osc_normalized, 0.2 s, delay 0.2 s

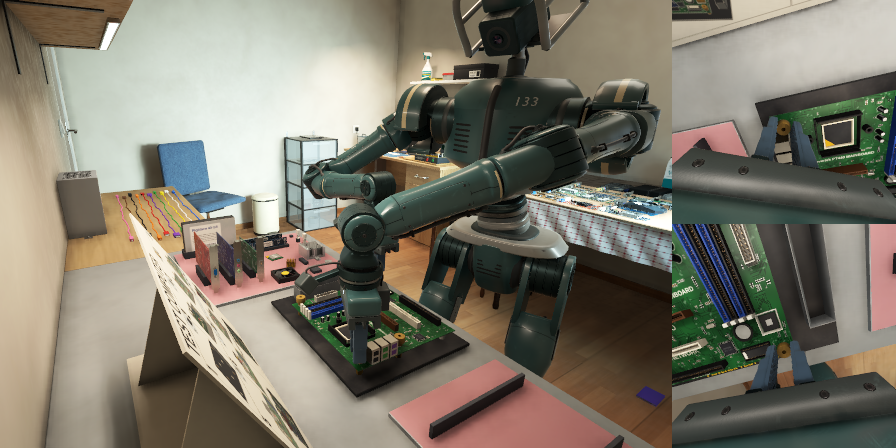R 327 -152 57, 0 0 -100, -36 -93 0, 19. L 574 -7 57, -1 1 -100, -68 -73 0, 19. Base. Camera 1000 319 443, -71 -63 -31, -66 75 1

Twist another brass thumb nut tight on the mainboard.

[0.000, 0.000, 0.000, 0.000, 0.000, 0.000, 0.81, 0.001, 0.003, 0.000, 0.001, 0.001, 0.639, 0.59, 0.000, 0.000, 0.000]
